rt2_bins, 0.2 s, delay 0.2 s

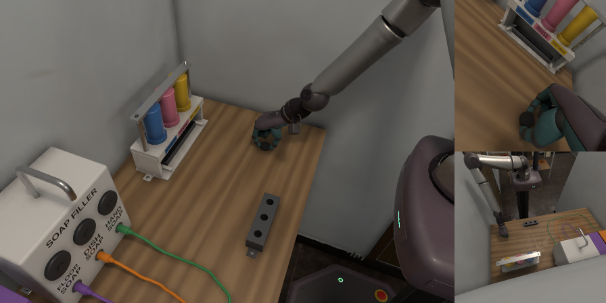R 472 -247 18, 0 0 -100, 100 5 0, 16, tips 15 24 124, 16 65 125, 6 44 72, -10 40 63, -21 39 57. Base. Camera 309 440 735, 27 -63 -73, -92 -39 0

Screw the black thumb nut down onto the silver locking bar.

0 131 128 139 128 128 128 253 128 128 128 128 128 128 128 128 127 128 128 126 127 128 127 128 128 128
